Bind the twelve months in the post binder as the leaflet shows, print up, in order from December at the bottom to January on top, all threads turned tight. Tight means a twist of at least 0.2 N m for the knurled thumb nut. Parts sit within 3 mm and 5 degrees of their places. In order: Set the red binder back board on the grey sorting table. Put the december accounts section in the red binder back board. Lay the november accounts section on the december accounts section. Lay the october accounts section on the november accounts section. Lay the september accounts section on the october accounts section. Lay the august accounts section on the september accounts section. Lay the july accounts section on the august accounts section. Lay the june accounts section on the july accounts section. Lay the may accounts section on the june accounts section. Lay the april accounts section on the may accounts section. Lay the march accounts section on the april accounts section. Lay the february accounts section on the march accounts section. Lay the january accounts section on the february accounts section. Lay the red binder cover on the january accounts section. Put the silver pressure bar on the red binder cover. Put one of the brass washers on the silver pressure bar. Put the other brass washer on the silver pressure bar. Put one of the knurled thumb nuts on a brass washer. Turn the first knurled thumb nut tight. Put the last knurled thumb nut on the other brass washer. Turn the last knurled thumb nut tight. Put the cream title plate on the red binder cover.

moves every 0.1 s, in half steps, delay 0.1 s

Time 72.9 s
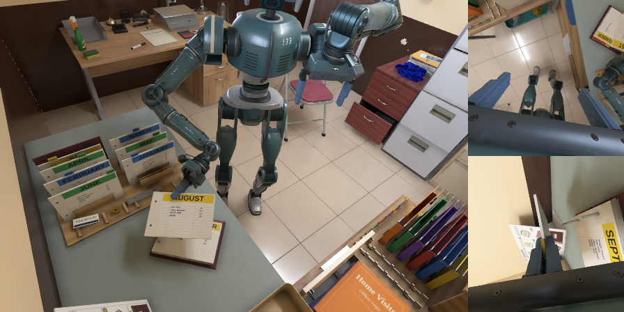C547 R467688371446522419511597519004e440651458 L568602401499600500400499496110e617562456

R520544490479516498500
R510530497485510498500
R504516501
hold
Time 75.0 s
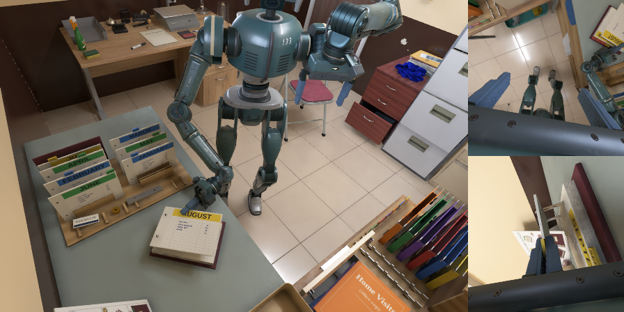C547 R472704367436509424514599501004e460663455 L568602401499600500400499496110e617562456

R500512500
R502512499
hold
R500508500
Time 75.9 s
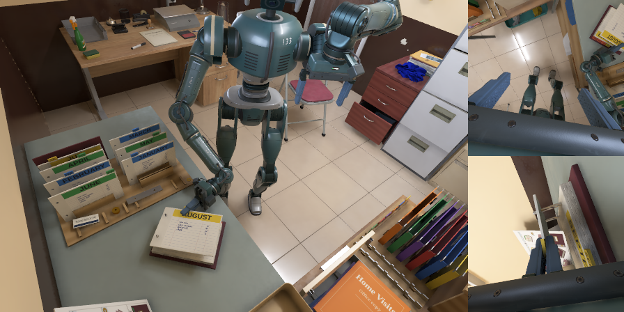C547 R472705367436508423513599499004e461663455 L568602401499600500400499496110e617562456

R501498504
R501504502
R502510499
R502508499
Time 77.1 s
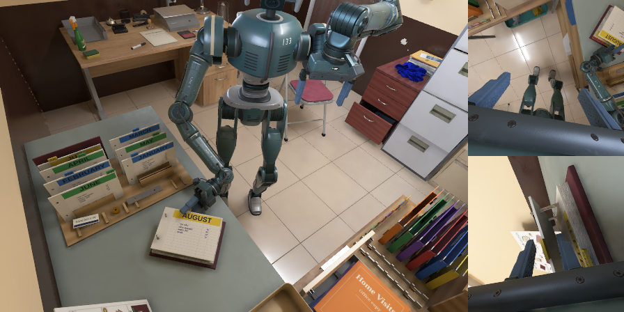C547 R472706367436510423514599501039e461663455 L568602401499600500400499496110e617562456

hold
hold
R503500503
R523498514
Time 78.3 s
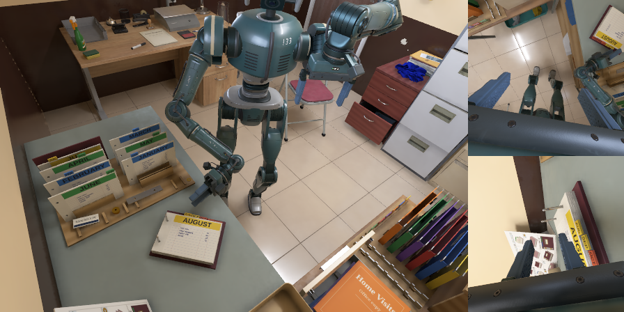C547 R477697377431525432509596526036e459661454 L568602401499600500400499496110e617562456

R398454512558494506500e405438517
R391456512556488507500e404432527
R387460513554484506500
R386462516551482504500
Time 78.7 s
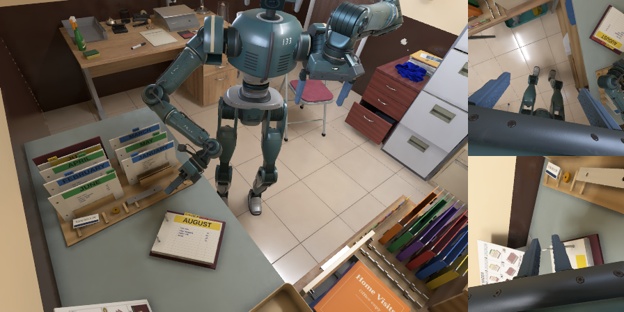C547 R455688380433548443501577563020e438648457 L568602401499600500400499496110e617562456

R385464518547480503500
R386468522542478503500
R384470523540476501500
R386472524537474500500
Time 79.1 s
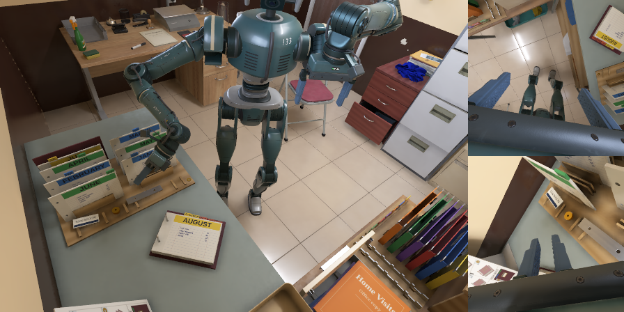C547 R431680384440564452488552585020e422634468 L568602401499600500400499496110e617562456

R385474526536474502500
R383476529532476501500
R383478529530476502500
R383482533527476501500
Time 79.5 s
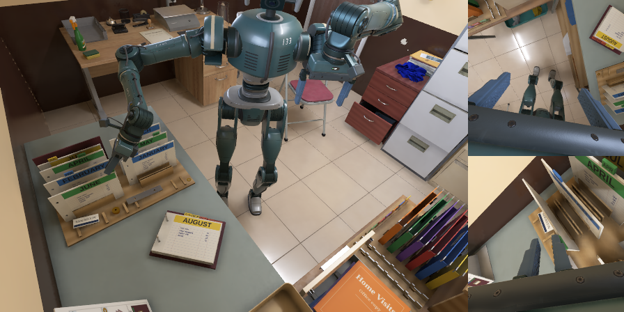C547 R406675390448575459471530591020e413623481 L568602401499600500400499496110e617562456

R385484535525476501500
R384488539525476501500
R385494543523476502500
R394500543521476500500
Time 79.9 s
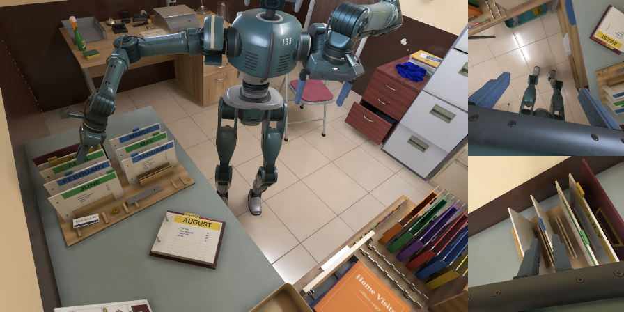C547 R381672397454582465455513588020e410618490 L568602401499600500400499496110e617562456

R402506544519478501500
R422514539517482501500
R440518532513484501500
R469514517506490500500
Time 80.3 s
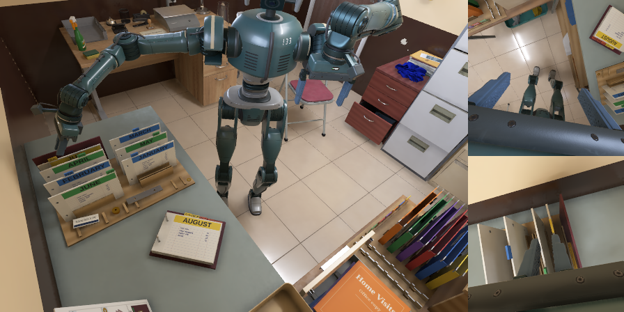C547 R362674406459586469443502582020e409616493 L568602401499600500400499496110e617562456

hold
hold
hold
hold
R499522496
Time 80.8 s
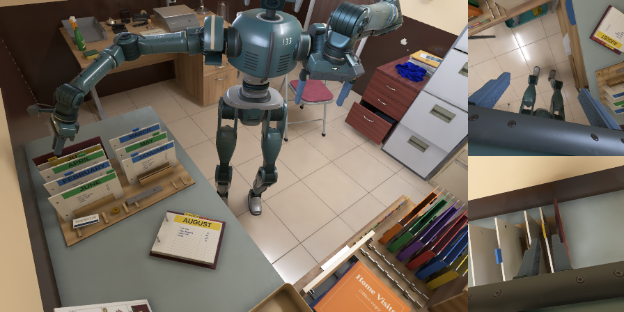C547 R360675407460586470440500580020e409617493 L568602401499600500400499496110e617562456

R498544494
R501552496499500498500
R501548498
R500538500
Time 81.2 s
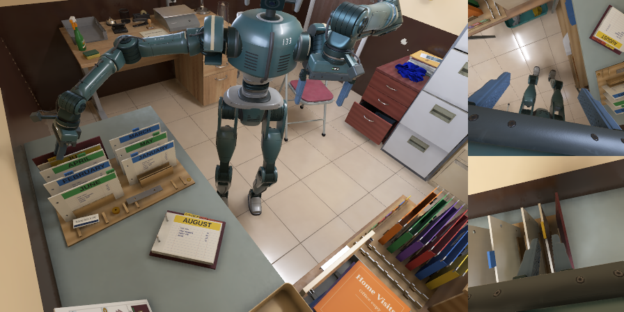C547 R359682406460587470440501580020e410619491 L568602401499600500400499496110e617562456

R500530500500500500480
R500516500
hold
hold
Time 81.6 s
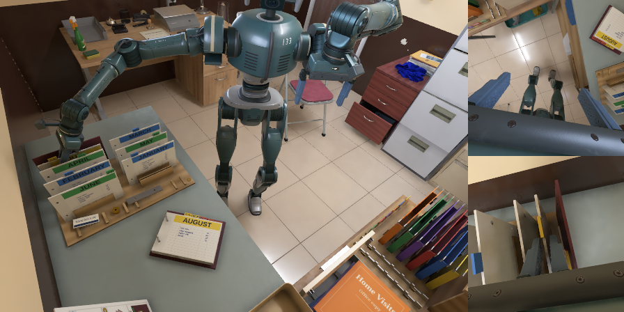C547 R360689406461587469440501580009e410621489 L568602401499600500400499496110e617562456

hold
hold
R500498500
R500486500
R500474500
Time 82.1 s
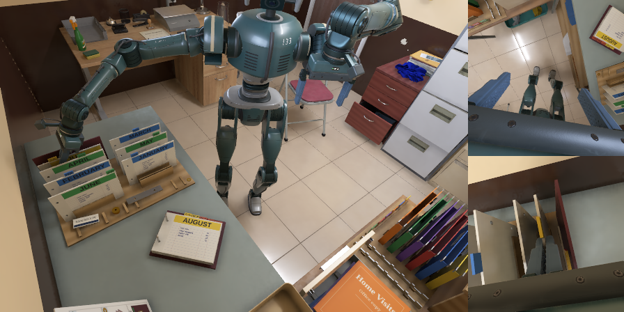C547 R359689406461587469440501580003e410621489 L568602401499600500400499496110e617562456

R500460500
R500450500
R500436500
R502426499
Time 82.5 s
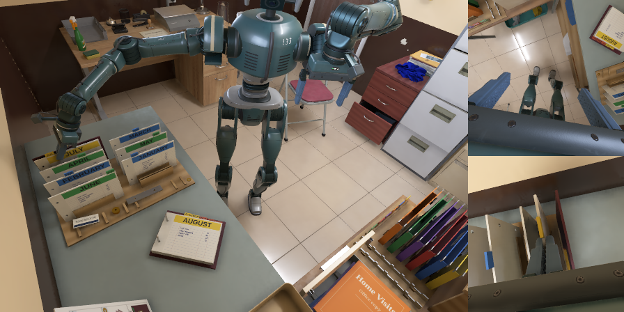C547 R359681406460587469440501580003e409619491 L568602401499600500400499496110e617562456

R502406499
R502388499
R500376500
R506380498498502499500
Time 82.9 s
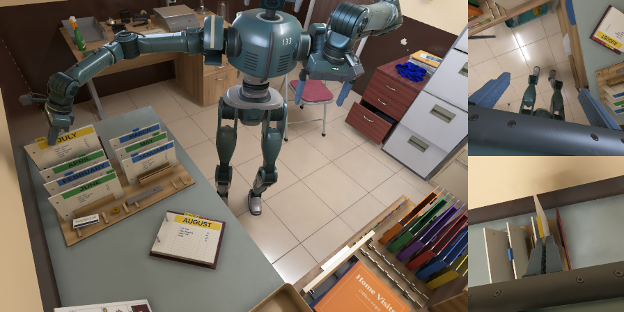C547 R360661406460587469440501580003e409615493 L568602401499600500400499496110e617562456

R538406495488508493500
R576438491476516488500
R606472486469518486500
R623498480469518486500
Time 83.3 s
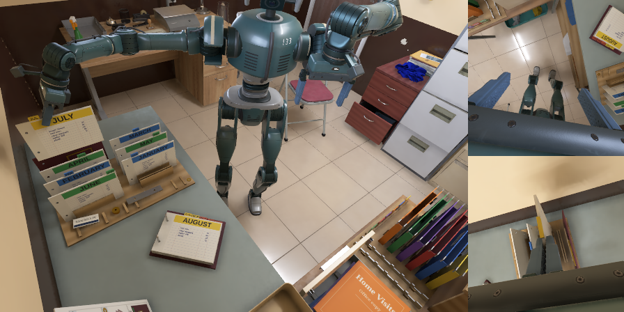C547 R368641405462585464445511583003e408612495 L568602401499600500400499496110e617562456

R626518475471518487500
R627528470471516487500
R622534467471516487500
R619538466471516487500
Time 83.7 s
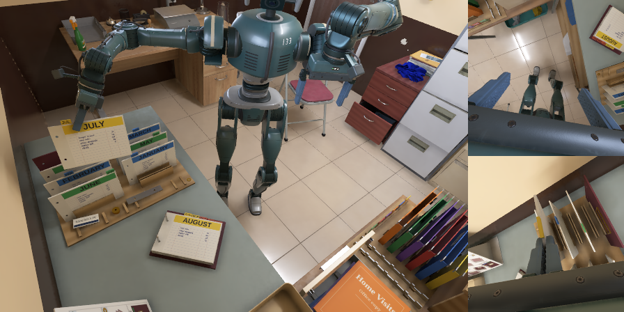C547 R394643401464579450458534584003e407610502 L568602401499600500400499496110e617562456

R618542462471518487500
R616546461470518488500e507524450
R611550458468518488500e510528441
R608552457468518488500e519536428
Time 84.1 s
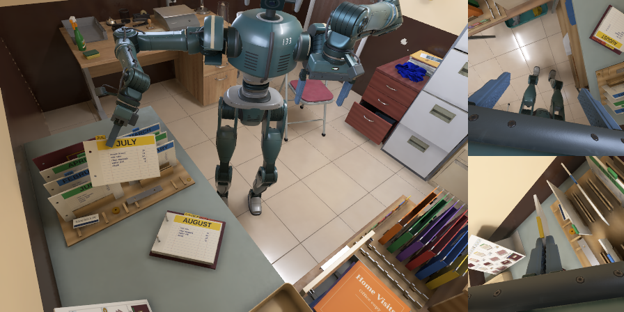C547 R419652393463570439473554579003e408614495 L568602401499600500400499496110e617561456

R604556456466520491500
R602560456464520490500
R598564458462520490500
R594566457462520490500
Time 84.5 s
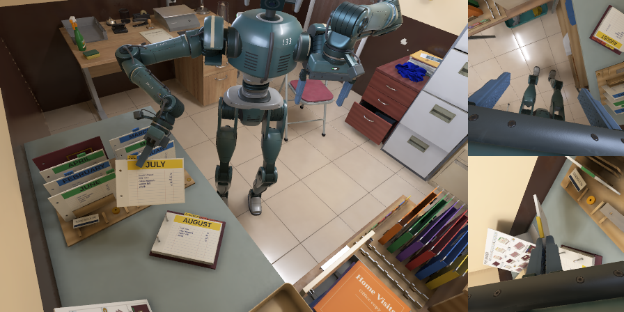C547 R441664384458556429488574566003e414624478 L568602401499600500400499496110e617562456

R591570455457522489500
R586574457456522490500
R576576460454522492500
R565574465454522492500
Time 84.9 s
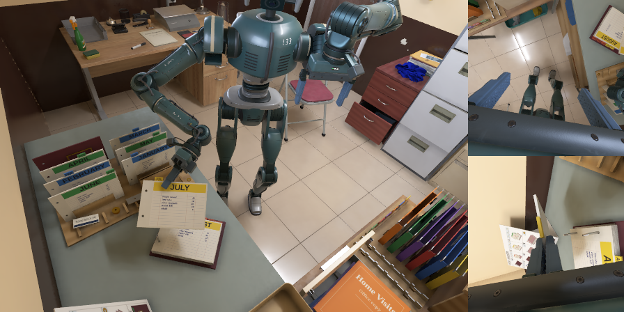C547 R460679374449537422503591542003e430643462 L568602401499600500400499496110e617562456

R547564476459518493500e592562472
R531554485465514493500
R514542492474510495500
R507532496480508495500
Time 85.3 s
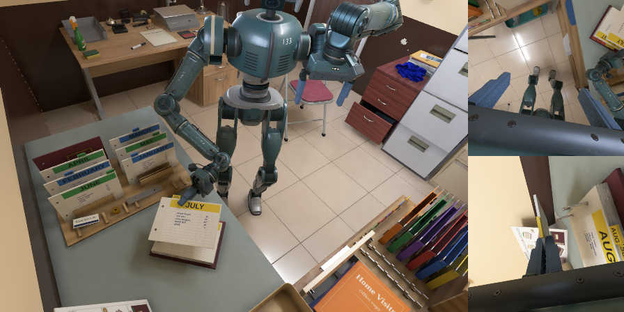C547 R471693369440516422512599511003e450657456 L568602401499600500400499496110e617562456

R501518498489506497500
R500506500496502499500
hold
hold
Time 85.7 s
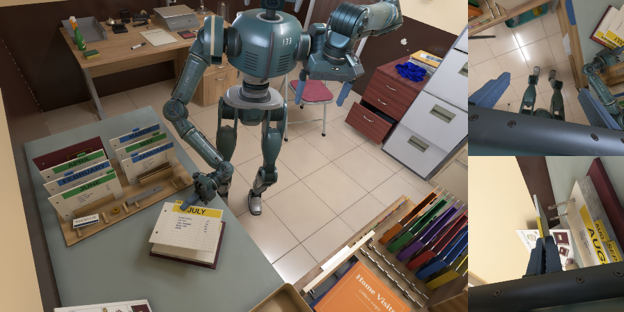C547 R472698368437510423514599501003e456661455 L568602401499600500400499496110e617562456

hold
R499502498
R499506498
R499508498
R499506498498500501500
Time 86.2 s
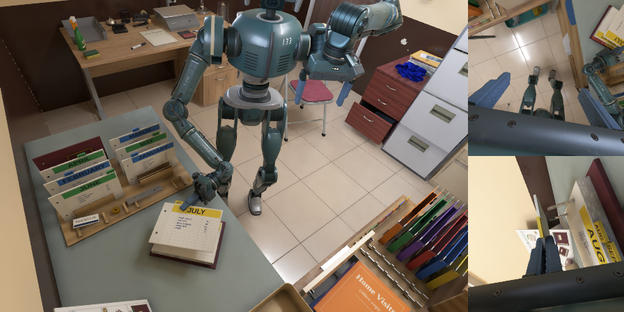C547 R472698368437510423514599501003e456661455 L568602401499600500400499496110e617562456

R499508498
R502510499
R500510500
R500510500
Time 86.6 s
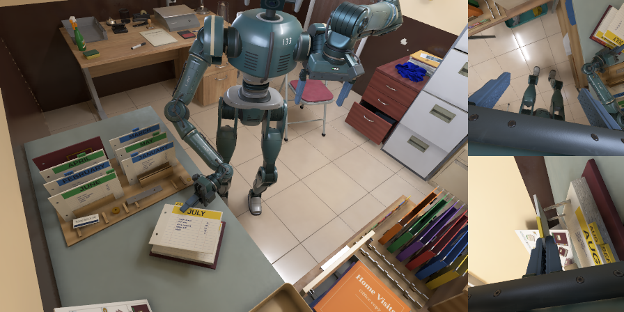C547 R472700367437510423514599501003e458662455 L568602401499600500400499496110e617562456

R500512500
R500510500
R500510500
R502510499
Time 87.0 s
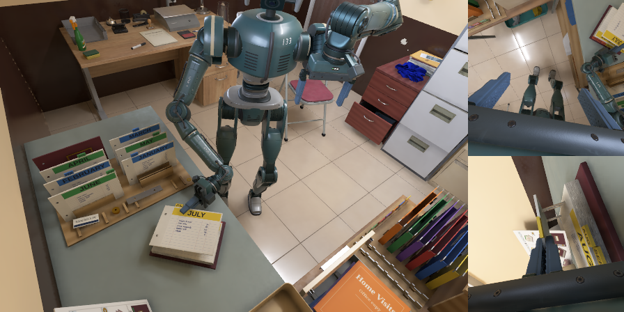C547 R472702367437510423514599501003e459663456 L568602401499600500400499496110e617562456

R500510500
R500510500
R501510502
R500508500
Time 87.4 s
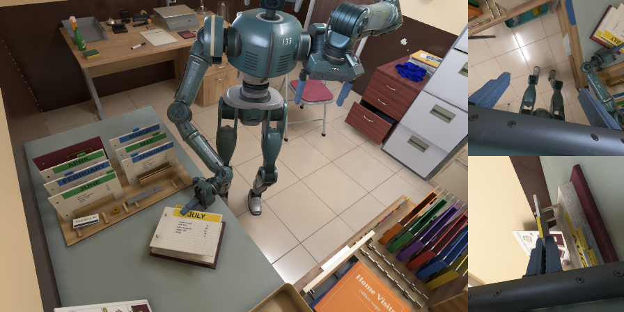C547 R472705367437510423514599501003e460664456 L568602401499600500400499496110e617562456

R500506500
hold
hold
hold
